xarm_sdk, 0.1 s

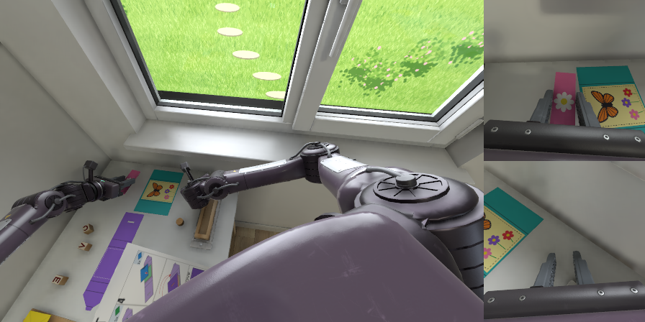R 536 -76 808, 66 -14 -74, 1 -98 19, 26. L 673 165 828, 49 -52 -70, -72 -69 0, 36. Base. Camera 120 -38 1473, 51 -30 -81, -50 -86 0
right.set_servo_cartesian([535.5, -75.9, 807.8, 165.4, -39.8, 10.3])
right.set_gripper_position(204)
left.set_servo_cartesian([673.1, 165.4, 827.6, 179.8, -46.0, -46.3])
left.set_gripper_position(275)
base.move(0.0, 0.0, 0.0)

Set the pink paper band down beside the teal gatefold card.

right.set_servo_cartesian([537.0, -72.8, 808.0, 164.4, -39.1, 10.9])
right.set_gripper_position(6)
left.set_servo_cartesian([675.6, 166.9, 822.2, 179.9, -45.8, -47.3])
left.set_gripper_position(263)
base.move(0.1, -0.1, 0.0)
